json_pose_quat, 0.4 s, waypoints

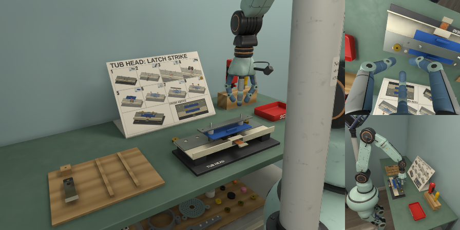R 353 -81 140, 1 1 -100, 25 97 1, 33, tips 0 -25 147, 21 12 147, -21 12 147. Base. Camera -227 493 422, 82 -43 -39, -48 -88 -4
{"arm": {"position": [0.353, -0.081, 0.140], "rotation": [0.003, 0.127, 0.992, 0.004], "gripper": 0.033, "thumb": [0.000, -0.025, 0.147], "index": [0.021, 0.012, 0.147], "middle": [-0.021, 0.012, 0.147]}, "base": [0.000, 0.000, 0.000]}

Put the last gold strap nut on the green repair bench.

{"arm": {"position": [0.346, -0.092, 0.130], "rotation": [0.004, 0.427, 0.904, 0.003], "gripper": 0.034}}
